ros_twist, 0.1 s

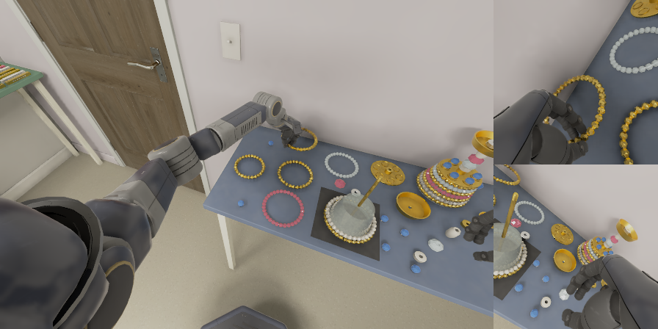R 402 -329 215, 0 0 -100, 100 0 0, 19, tips 15 30 125, 24 64 125, 7 64 125, -10 40 66, -21 39 60. L 711 95 58, 0 0 -100, -87 50 0, 7, tips 15 -35 125, 23 -57 125, 7 -57 126, -10 -41 57, -22 -41 52. Base. Camera 106 27 630, 60 23 -76, 36 -93 0

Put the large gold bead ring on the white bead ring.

right_twist: {linear: {x: 0.000, y: 0.000, z: 0.000}, angular: {x: 0.00, y: 0.00, z: 0.00}}
right_gripper: {position: 0.019}
right_thumb: {thumb_x: 0.000, thumb_y: 0.000, thumb_z: 0.000}
right_index: {index_x: 0.000, index_y: 0.000, index_z: 0.000}
right_middle: {middle_x: 0.000, middle_y: 0.000, middle_z: 0.000}
right_ring: {ring_x: 0.000, ring_y: 0.000, ring_z: 0.000}
right_little: {little_x: 0.000, little_y: 0.000, little_z: 0.000}
left_twist: {linear: {x: -0.040, y: -0.034, z: 0.050}, angular: {x: -0.08, y: -0.02, z: -0.22}}
left_gripper: {position: 0.000}
left_thumb: {thumb_x: 0.000, thumb_y: 0.000, thumb_z: 0.000}
left_index: {index_x: 0.000, index_y: 0.000, index_z: 0.000}
left_middle: {middle_x: 0.000, middle_y: 0.000, middle_z: 0.000}
left_ring: {ring_x: -0.004, ring_y: -0.007, ring_z: -0.010}
left_little: {little_x: 0.000, little_y: 0.000, little_z: 0.000}
cmd_vel: {linear: {x: 0.000, y: 0.000}, angular: {z: 0.00}}
